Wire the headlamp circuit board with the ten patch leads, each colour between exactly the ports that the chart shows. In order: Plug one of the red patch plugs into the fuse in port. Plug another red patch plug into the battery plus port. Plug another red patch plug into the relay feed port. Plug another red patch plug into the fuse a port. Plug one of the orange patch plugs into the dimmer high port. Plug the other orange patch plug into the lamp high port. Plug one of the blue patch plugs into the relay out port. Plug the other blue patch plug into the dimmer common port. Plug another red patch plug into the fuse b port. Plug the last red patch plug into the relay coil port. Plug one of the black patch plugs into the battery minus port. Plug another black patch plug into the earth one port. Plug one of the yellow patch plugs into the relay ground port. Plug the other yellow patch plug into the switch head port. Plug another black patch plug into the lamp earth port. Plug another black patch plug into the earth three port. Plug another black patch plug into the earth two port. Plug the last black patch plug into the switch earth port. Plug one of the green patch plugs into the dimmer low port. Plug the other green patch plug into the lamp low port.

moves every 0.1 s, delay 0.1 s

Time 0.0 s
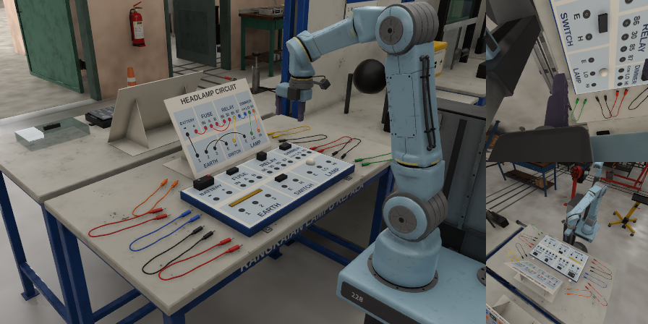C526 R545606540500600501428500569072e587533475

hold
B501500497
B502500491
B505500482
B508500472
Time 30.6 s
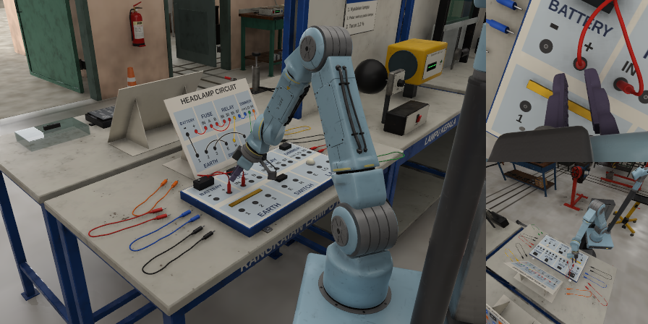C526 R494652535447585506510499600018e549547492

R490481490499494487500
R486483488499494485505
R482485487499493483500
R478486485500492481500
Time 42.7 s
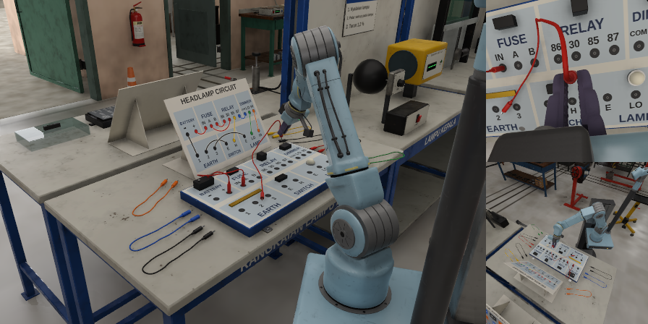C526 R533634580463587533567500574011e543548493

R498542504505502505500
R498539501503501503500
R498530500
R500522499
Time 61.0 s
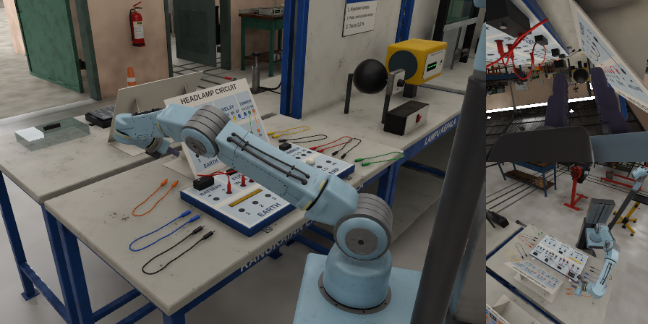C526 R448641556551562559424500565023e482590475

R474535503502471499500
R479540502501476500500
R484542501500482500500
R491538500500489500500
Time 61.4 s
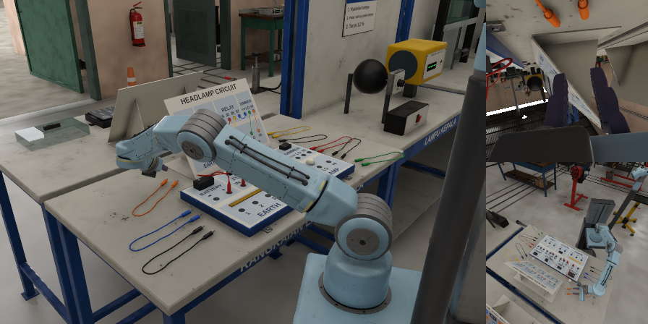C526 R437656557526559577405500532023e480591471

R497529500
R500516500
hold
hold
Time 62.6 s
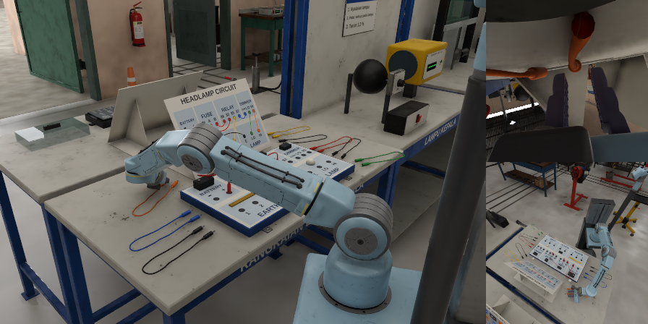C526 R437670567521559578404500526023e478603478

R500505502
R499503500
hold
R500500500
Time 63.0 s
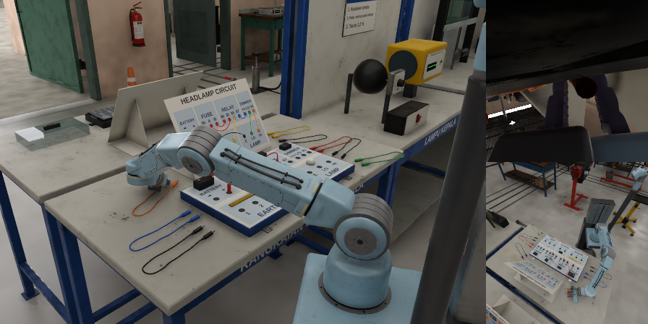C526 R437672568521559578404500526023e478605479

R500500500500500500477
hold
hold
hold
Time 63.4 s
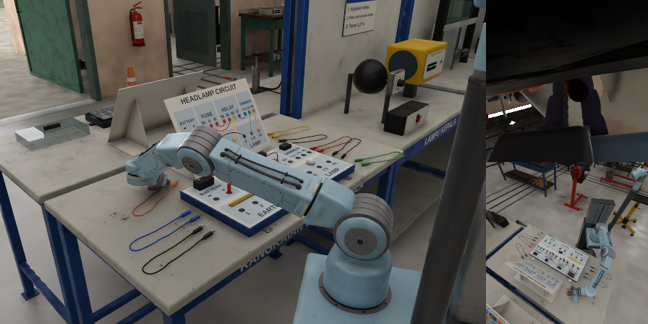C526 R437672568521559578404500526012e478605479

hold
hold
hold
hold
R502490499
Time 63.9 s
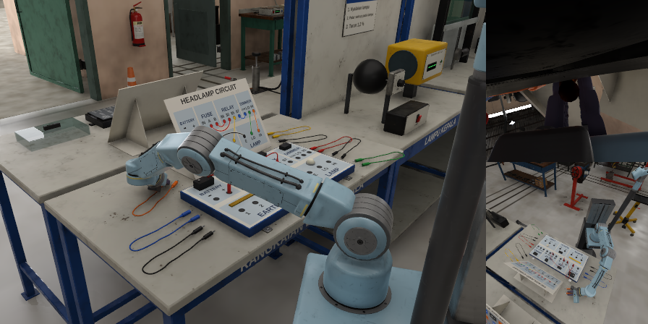C526 R437672568521559578404500526011e478605479

R505477497
R510461493
R514450491
R515441492
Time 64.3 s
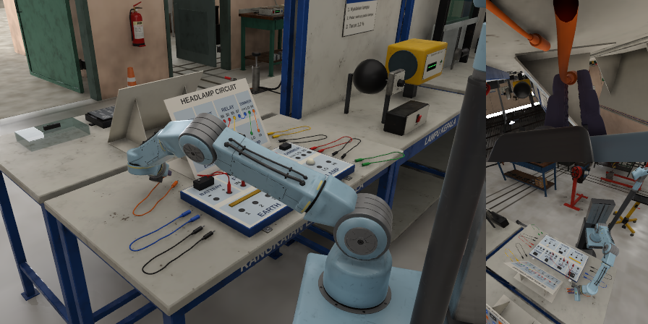C526 R440659565521559578403499526011e480596476

R514436492
R512437493
R512437493500500499500
R512436494
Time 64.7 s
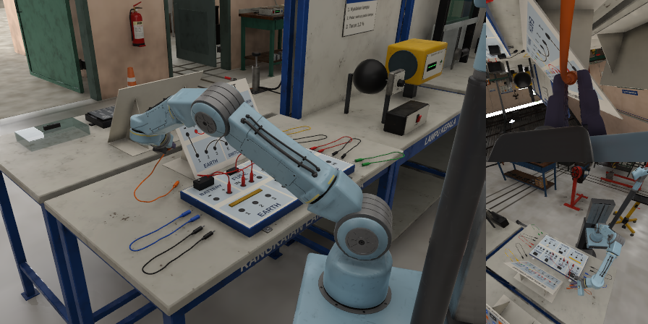C526 R446632562521559578403500526011e489576471

R511436493500500500500
R511436493
R511438493
R511436494
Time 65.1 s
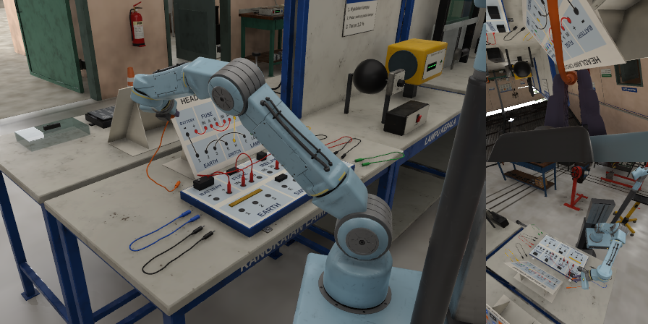C526 R452604559521559578403500526011e499562467

R511435494
R511439494
R511440494
R512443493
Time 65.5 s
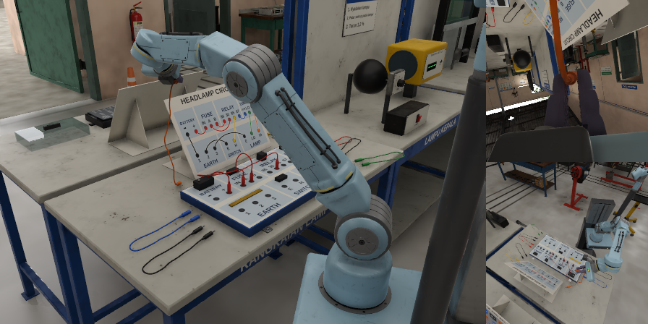C526 R457576556521559578403500526011e507554464

R512450493
R512456493
R513460491
R515462488500499499500
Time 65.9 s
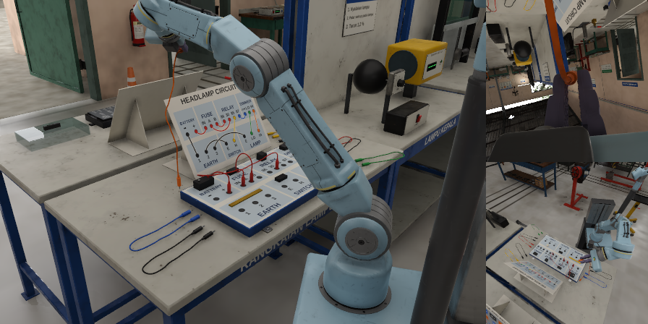C526 R462555552521559578404500526011e511551464

R517463484
R520469480
R521478477
R524486473501501500500
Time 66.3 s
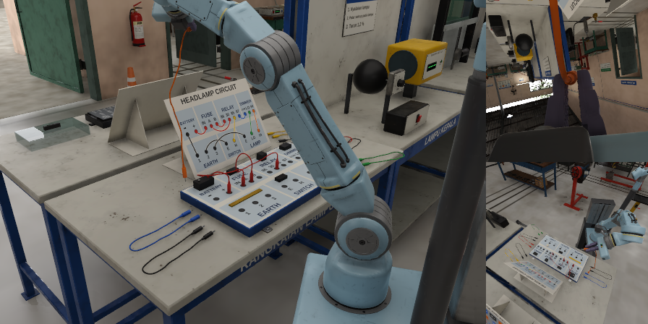C526 R470540544521559578403500525011e516547461

R527494472
R529498475
R532499479
R535499483
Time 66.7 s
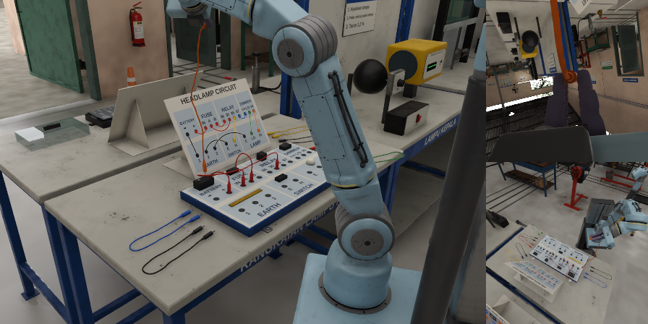C526 R483538533521558578403500526011e531537450

R538499487
R540499493
R541499499
R543499506
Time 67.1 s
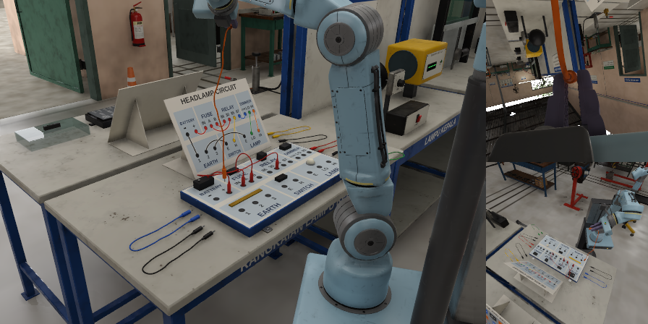C526 R500538529521559578403500526011e551531445

R544500513
R544499521
R544499529
R543499535
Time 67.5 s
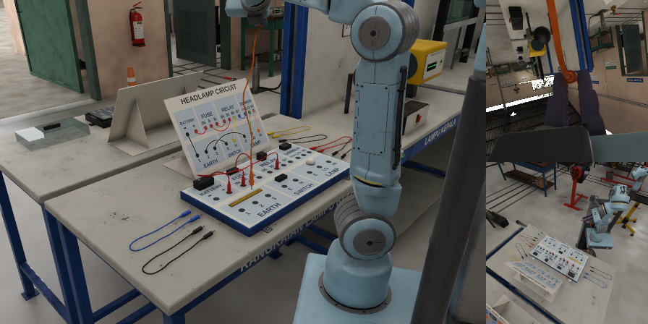C526 R519538536521559578403500526011e566530445

R543499540
R538499539
R535499536
R532499532
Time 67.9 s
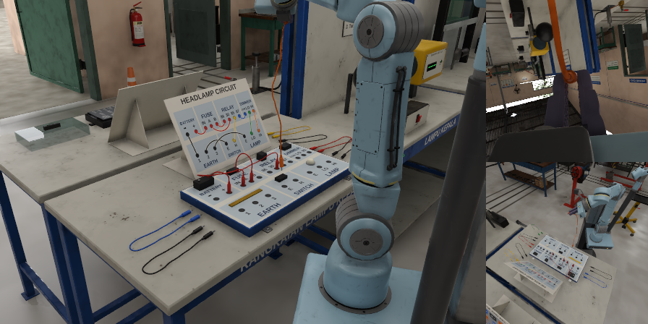C526 R537538553521559578404500526011e568530447

R528500530
R524500526
R520500522e482502508
R517500518e484502508
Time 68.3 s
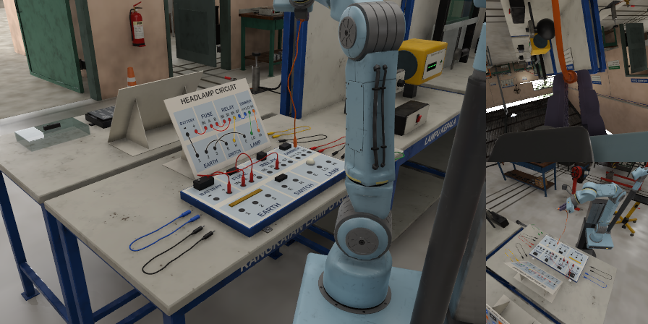C526 R550538565521559578404500526011e562530450

R512499514e488503507
R510500510e492502506
R507500507e495502504
Re498501502
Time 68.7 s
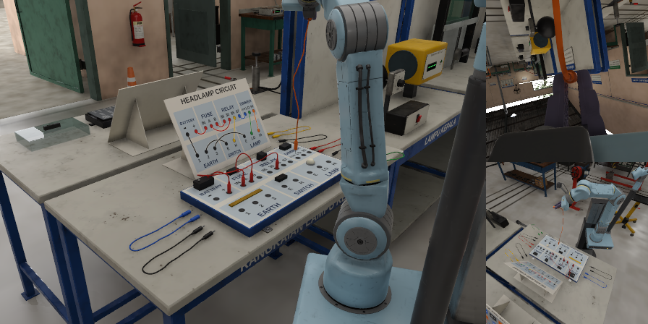C526 R555538570521559578403500526011e556531454

hold
hold
hold
hold
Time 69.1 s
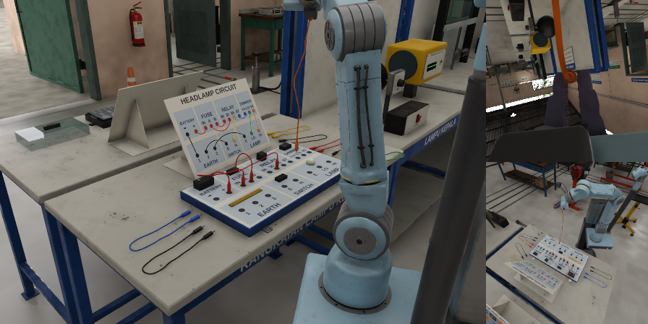C526 R555538571521559578403500526011e555532454

hold
hold
hold
hold
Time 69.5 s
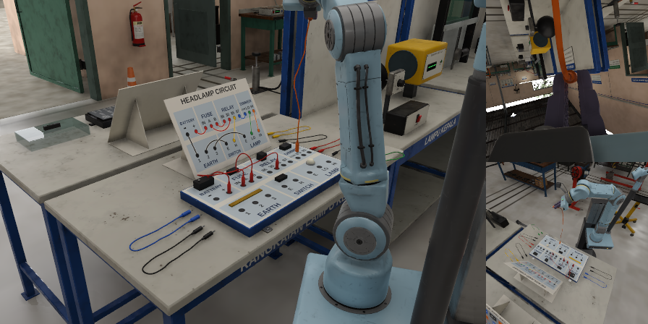C526 R555538571521559578403500526011e555532454

hold
hold
hold
hold
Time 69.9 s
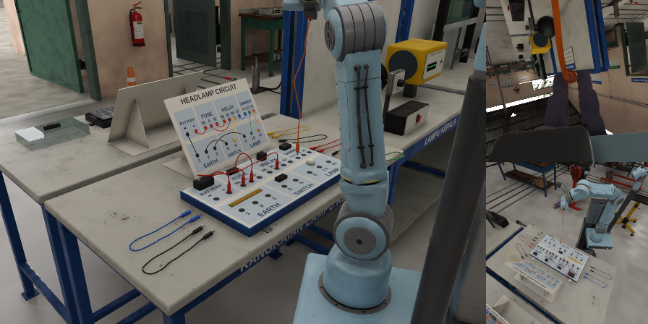C526 R555538571521559578403500526011e555532454

hold
hold
hold
R501508504
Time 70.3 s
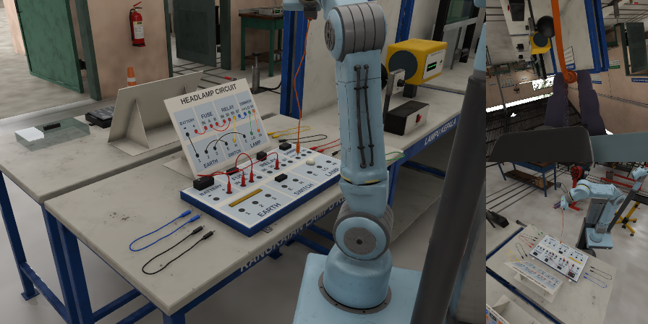C526 R555538571521559578403500526011e555532454

R502517509
R504528514
R506536517500501500500
R511543519500506501500
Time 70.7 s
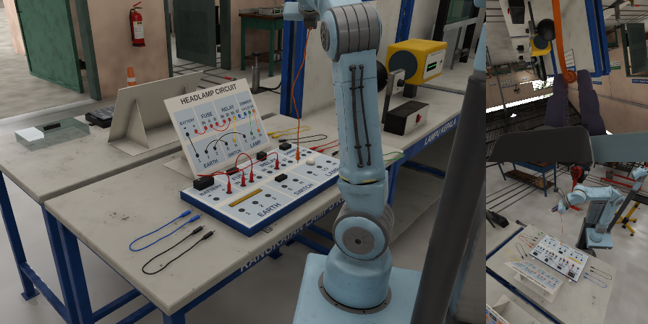C526 R556547575521559578403500526011e554532456

R516548520499512501500
R520547520498519501500e461517530
R523546520497526501500
R522543517495528503500
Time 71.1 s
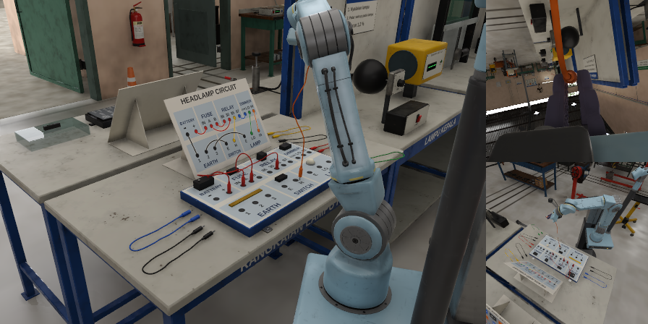C526 R564567584537561570412500547011e542537465

R523540515494529505500
R523539513493528507500
R519540513492526508500
R517539513492525511500
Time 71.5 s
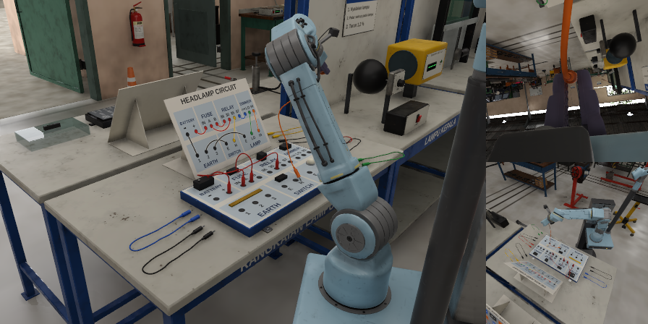C526 R573584590556571543439500580011e529550486

R514539514492524514500
R508538515493523517500
R502537517493521519500
R496536519494519521500
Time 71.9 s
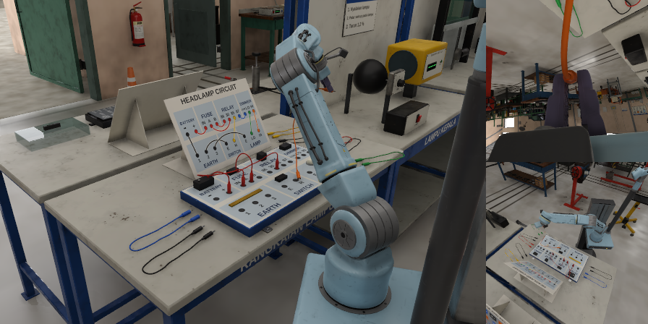C526 R577601597549586515472500596011e534564508

R492535521495517524500
R490534522497515525500
R490534523498514527500
R489533523499511528500
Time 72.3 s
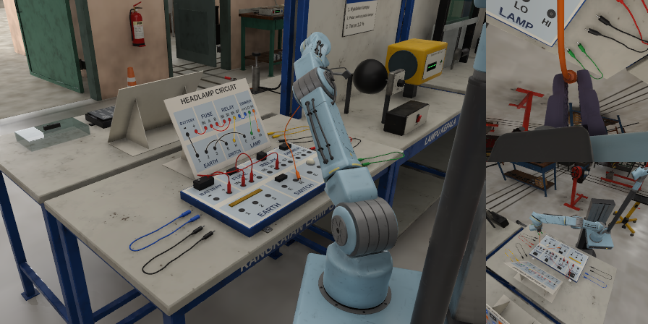C526 R574616606518598500496501600011e551580526

R490533522500509528500
R490533518502508529500
R491533514503507529500
R491535509503505529500e509506502
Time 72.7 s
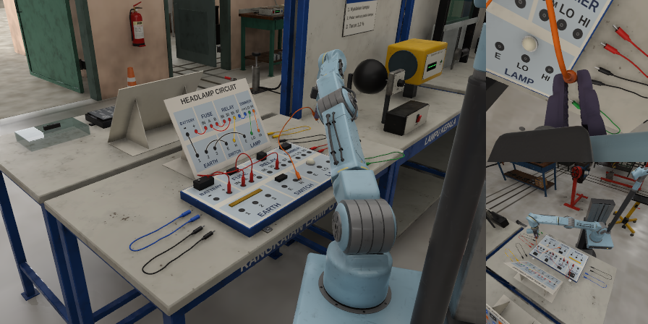C526 R569631615475597500509502600011e570597536

R494540507503504527500
R495540504503503520500
R497538501503502512500
R498531500502501506500
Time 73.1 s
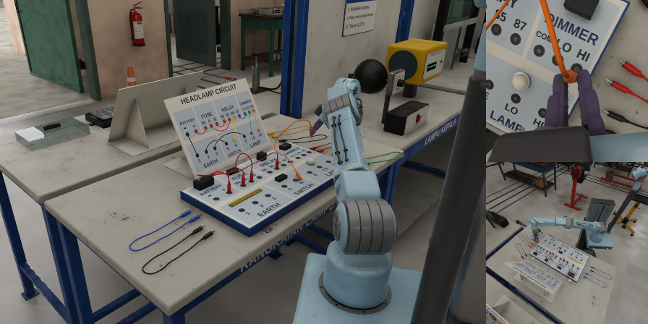C526 R567648617444582505513503599011e574601537

R499522500
R500512500
hold
hold
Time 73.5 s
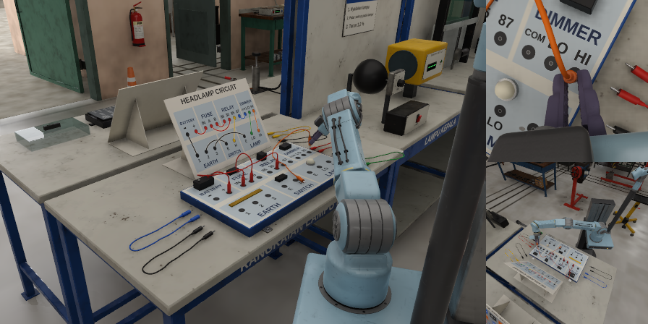C526 R567657617441580507514502599011e574603537

hold
R500501500501500505500
R500503500502500509500
R500503500501500507500
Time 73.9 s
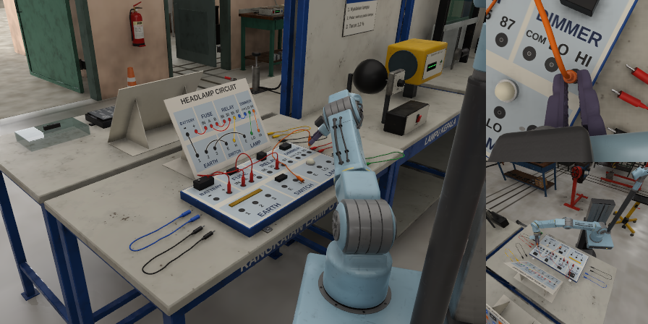C526 R567657617437577507513501599011e575603537

R499501500
R500505500
R501510500
R500511500
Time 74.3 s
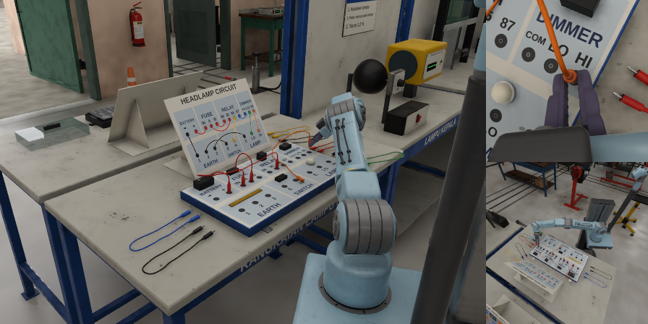C526 R567659617434575508513501599011e577604538

R500508500
R500505500
hold
hold
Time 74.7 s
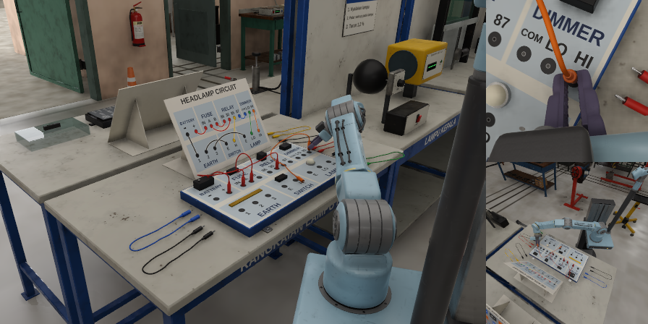C526 R566661617433574508513501599011e577606538

hold
R501506500
R501510500
R501512500
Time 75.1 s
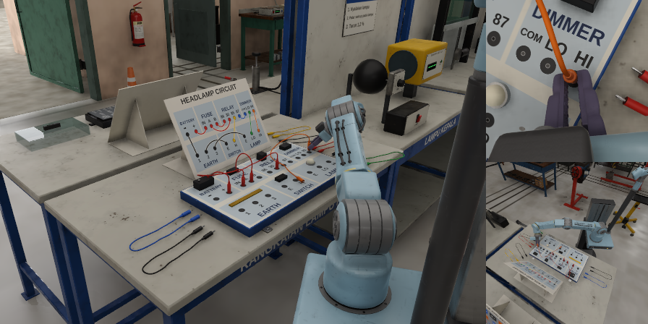C526 R566662617433574508513501599011e577606538

R501512500
R501512500
hold
R501508500
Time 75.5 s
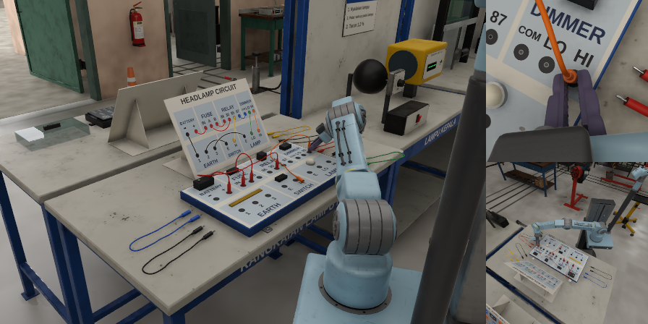C526 R566663617433574508513501599011e578607538

R501505500
R500504500
hold
hold
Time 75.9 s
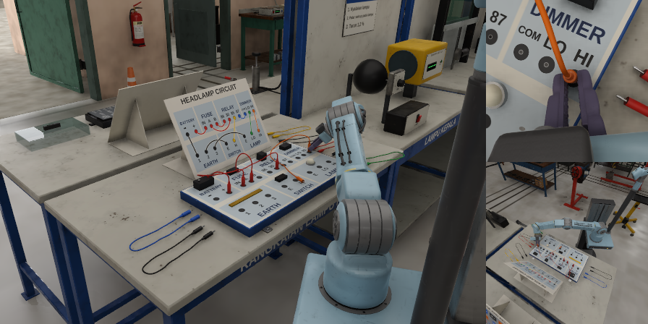C526 R566663617433574508513501599011e577607538

R501502500500500500500
R501501500501500502500
R501499500501500503500
R500497500501500503500
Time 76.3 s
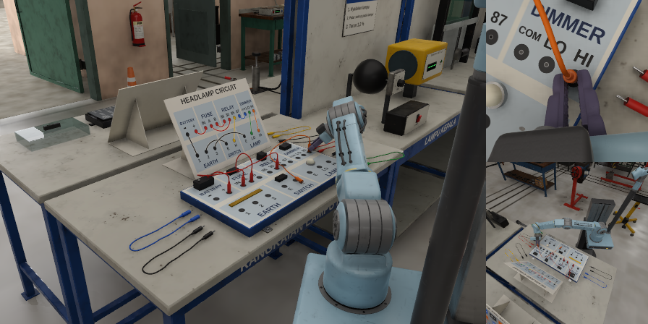C526 R566663617431572509513500599011e578607538

hold
hold
hold
hold
R500502500
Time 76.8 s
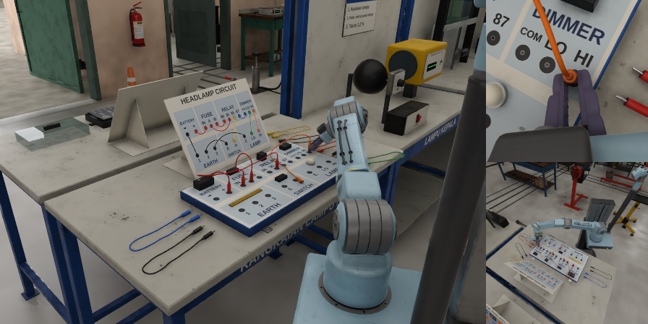C526 R566663617430571509513500599011e579606538

R500506500500500501500
R500509500
R500512500
hold
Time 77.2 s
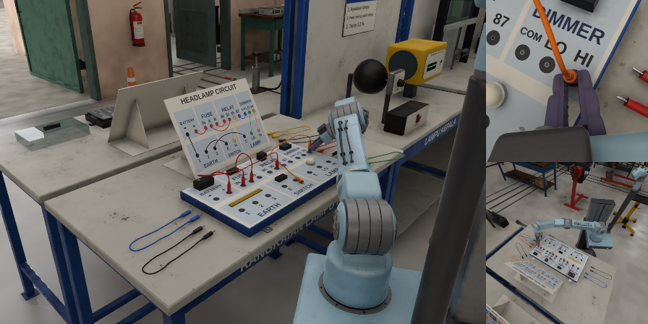C526 R567663617429570509513500599011e579607538

hold
R499503500
R499501500
R500500500
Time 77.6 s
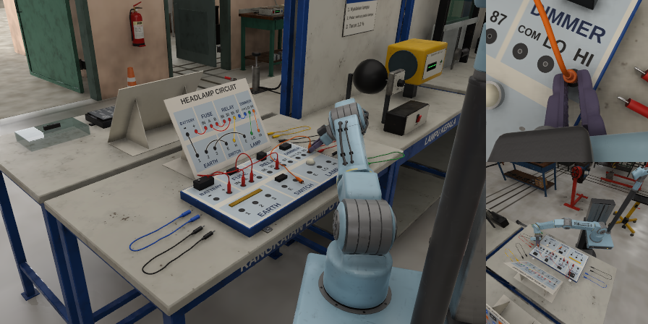C526 R567664617429570509513500599011e579607538

hold
hold
R500500500500500500510
R500500500500500500507
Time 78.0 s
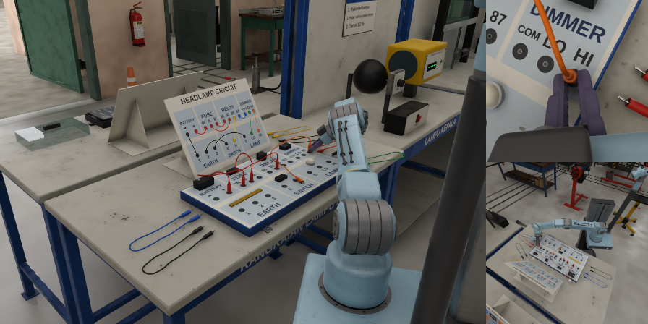C526 R567664617430570509513500599011e579607538

hold
hold
R501499500
R502497498
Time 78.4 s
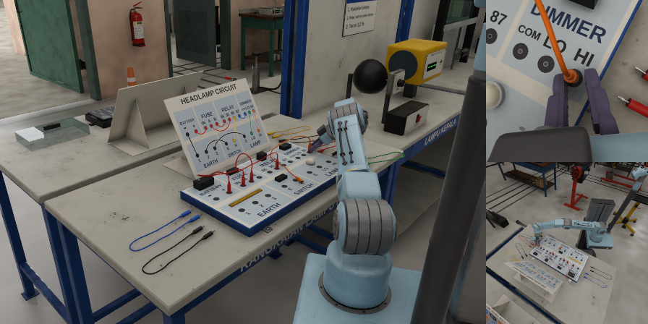C526 R566664617430570509513500599018e579607538

R506490497
R511480496
R515467494500505499500e499472492
R516454490499512498500e489452483
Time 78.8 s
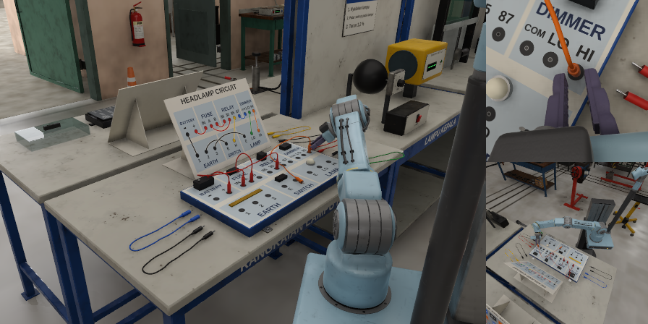C526 R569659616430570509513500599018e580604537

R510449486499519496500
R503457482497522493500
R494465478495524490500
R488473474493524487500
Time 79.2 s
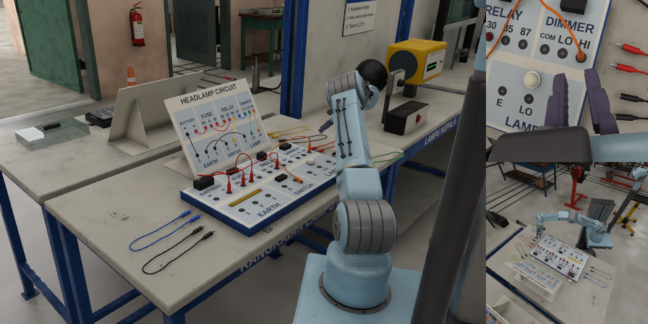C526 R574640610438574525538501593018e572580527

R484481472490523485505
R481488471487521483500e443478471
R478494471484518482500
R477499473482516482500
